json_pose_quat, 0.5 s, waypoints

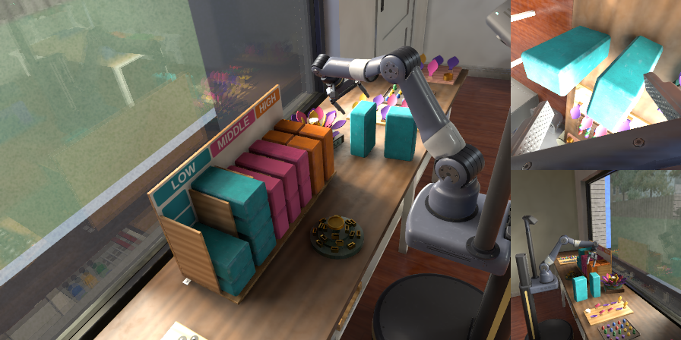R 504 -246 304, -42 -36 -83, 71 44 -55, 105. Base. Camera -43 1099 1094, 52 -61 -60, -82 -55 -16
{"arm": {"position": [0.504, -0.246, 0.304], "rotation": [0.104, -0.457, -0.841, 0.269], "gripper": 0.105}, "base": [0.000, 0.000, 0.000]}

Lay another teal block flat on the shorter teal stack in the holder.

{"arm": {"position": [0.504, -0.315, 0.294], "rotation": [0.034, -0.659, -0.747, 0.080]}}
